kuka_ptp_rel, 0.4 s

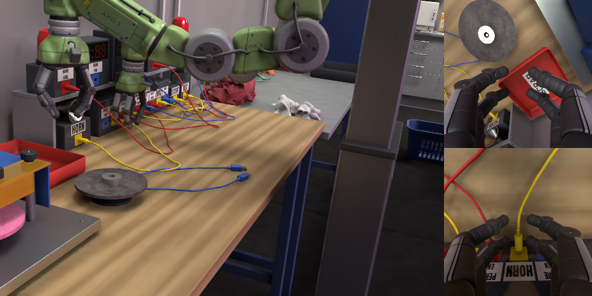R joints -13 18 19 68 134 128 58, 570 -83 41, 6 0 -100, 0 100 0, 24, tips 18 -20 146, 18 20 147, -18 20 147, -18 -20 147. L joints 19 -15 80 53 105 165 -44, 471 331 180, 0 0 -100, 64 77 0, 27, tips 19 22 147, 18 -21 146, -18 -21 146, -18 21 146. Torso joints 773. Base. Camera -165 1144 461, 32 -89 -32, -93 -36 9

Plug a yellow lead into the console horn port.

R: PTP_REL {A1 -0.08, A2 -0.38, A3 0.56, A4 -0.20, A5 -0.94, A6 1.66, A7 -1.21}
R: GRIP(22.6)
R: SET_index({index_x 0.0, index_y -1.2, index_z 0.3})
L: GRIP(27.3)
SET_base({forward -0.3, left 0.0, turn_left -0.01})
